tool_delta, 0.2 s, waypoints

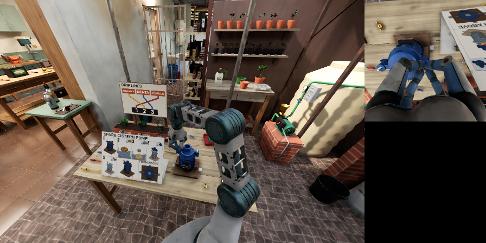R -28 579 537, 0 100 0, -51 0 86, 8, tips 0 -13 157, 15 0 155, 0 14 157, -16 0 155. Base. Camera 783, 0 58 81, 100 0 0

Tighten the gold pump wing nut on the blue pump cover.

R499501500500500532492t500514493i492500496m500482490r512500494 B500500500
